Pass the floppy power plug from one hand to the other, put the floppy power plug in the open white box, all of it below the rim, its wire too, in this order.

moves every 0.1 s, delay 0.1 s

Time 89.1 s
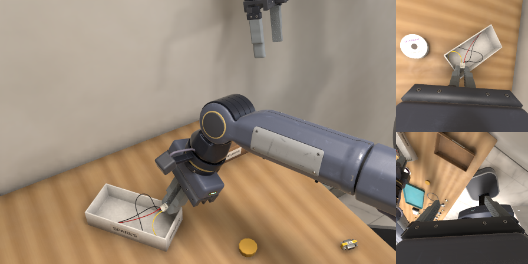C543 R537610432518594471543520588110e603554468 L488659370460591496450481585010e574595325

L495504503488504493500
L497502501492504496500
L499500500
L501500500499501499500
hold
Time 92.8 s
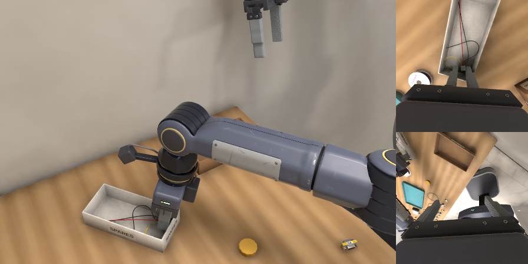C543 R537610432518594471543520588110e603554468 L486668368483598496518507598019e567606336

L501492500
L502484501
L503474500
L505463499
L507455498
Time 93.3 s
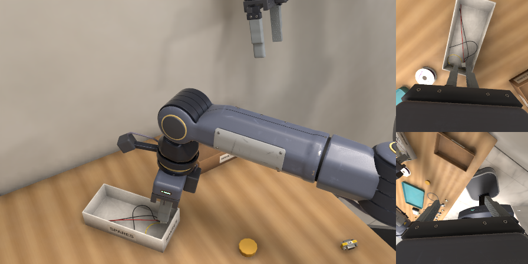C543 R537610432518594471543520588110e603554468 L486660368482598496518507598019e567602336

L510450496500500500540
L512452496500500500540
L511458497500500500540
L508471498500500500540
R501500501 L505484498500500500540
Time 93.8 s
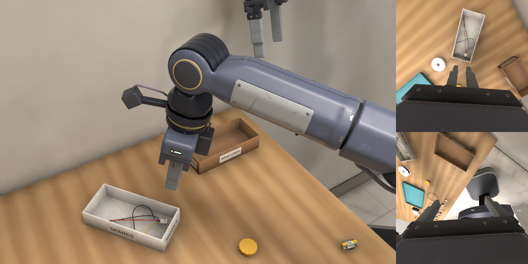C543 R537610432518594471543520588110e603554468 L491636367482598496518507598024e572590335

L503494499500500500540
L502498500500500500540
L501500500500500500540
L501499500500500500536
hold
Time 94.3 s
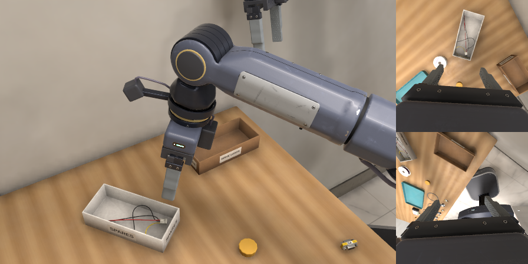C543 R537610432518594471543520588110e603554468 L492633366482598496518507598096e572588335

hold
hold
hold
hold
hold
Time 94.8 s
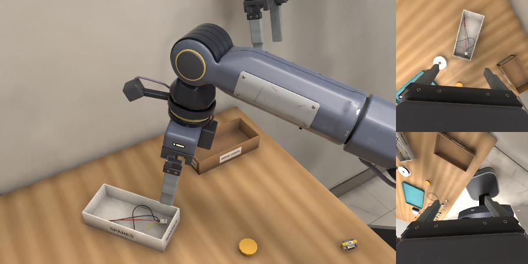C543 R537610432518594471543520588110e603554468 L492633366482598496518507598110e572588335

hold
hold
hold
hold
hold
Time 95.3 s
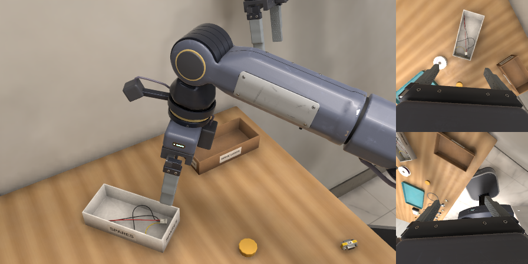C543 R537610432518594471543520588110e603554468 L492633366482598496518507598110e572588335

done
